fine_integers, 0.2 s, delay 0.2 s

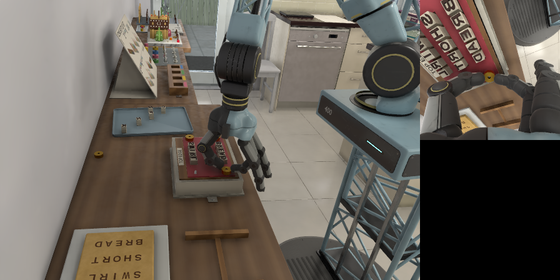R 489 31 65, 0 -1 -100, -84 54 -1, 17, tips 0 -22 158, 30 100 175, 0 18 161, -30 95 177. Base. Camera 728 715 545, -23 -84 -48, -97 23 7
48925,3089,6508,15088,-27522,121,1706,0,-2239,15843,3034,9991,17468,0,1797,16059,-3034,9458,17663,0,0,0

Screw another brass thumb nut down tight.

48927,3080,6497,15302,-27403,122,2042,0,-2493,15845,3034,9977,17478,0,1981,16080,-3034,9446,17672,-4,0,-1
